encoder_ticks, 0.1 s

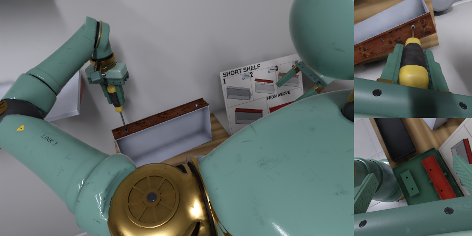R joints 30 62 -13 118 -109 101 -70, 397 -254 1146, 13 65 -75, 98 -20 0, 110. L joints 99 50 -83 88 -132 126 149, 504 309 1183, 0 0 -100, 42 91 0, 29. Torso joints 427. Base. Camera -80 229 1568, 74 -15 -66, -25 -97 -7
2392,2757,1900,3392,808,3193,1247,110,3173,2616,1106,3046,552,3485,3742,29,427,0,0,2048

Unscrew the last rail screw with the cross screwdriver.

2391,2758,1901,3393,809,3193,1247,110,3190,2616,1092,3044,563,3484,3663,0,427,0,0,2048
